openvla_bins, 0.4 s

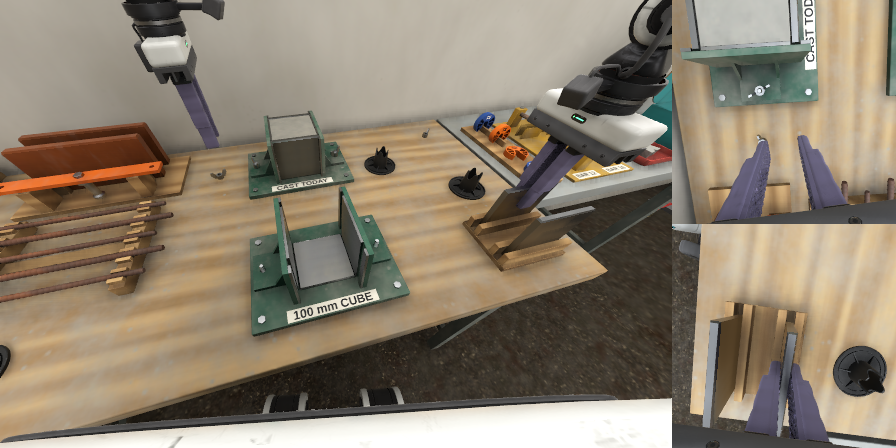R 348 -49 423, 0 64 77, -26 -74 62, 10. L -260 -183 471, 1 65 76, 33 71 -62, 34. Base. Head -3 50. Camera 1176, 0 -64 -77

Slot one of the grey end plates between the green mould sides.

128 128 128 128 128 128 0 100 141 175 128 100 97 68 128 128 128 128 128
